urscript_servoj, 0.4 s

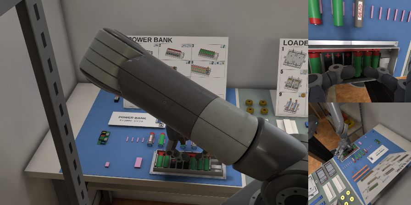R joints -35 60 -56 118 42 53 67, 472 -133 37, -16 -15 -98, -70 -68 22, 15, tips 0 -21 158, 30 113 167, 0 18 160, -30 114 166. Torso joints 819. Base. Camera -150 449 860, 67 -47 -57, -60 -79 -5
servoj([-0.6173, 1.0471, -0.9809, 2.0540, 0.7347, 0.9253, 1.1671])
rq_move(229)
set_thumb([0.000, -0.021, 0.158])
set_index([0.030, 0.113, 0.167])
set_middle([0.000, 0.018, 0.160])
set_ring([-0.030, 0.114, 0.166])
set_torso([0.819])
set_base([0.000, 0.000, 0.0000])

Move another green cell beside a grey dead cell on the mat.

servoj([-0.6161, 1.0349, -0.9811, 2.0546, 0.7275, 0.9137, 1.1422])
rq_move(212)
set_thumb([0.000, -0.029, 0.159])
set_index([0.030, 0.124, 0.157])
set_middle([0.000, 0.026, 0.160])
set_ring([-0.030, 0.124, 0.157])
set_base([0.000, 0.000, -0.0005])
